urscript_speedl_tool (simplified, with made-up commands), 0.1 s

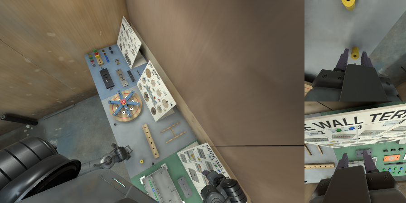R 313 741 -161, 0 100 0, 52 0 -86, 46. L -185 927 -42, 0 100 0, -71 0 -70, 40. Base. Head 29 68. Camera 968, 0 93 38, 100 0 0

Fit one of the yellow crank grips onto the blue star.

right: speedl(in_tool([0.000, 0.000, 0.000, 0.00, 0.00, 0.00]), a=5)
right: rq_move(130)
left: speedl(in_tool([-0.002, -0.002, 0.072, 0.00, 0.00, 0.00]), a=5)
left: rq_move(147)
set_base([0.000, 0.000, 0.00])
set_head([0.00, 0.00])
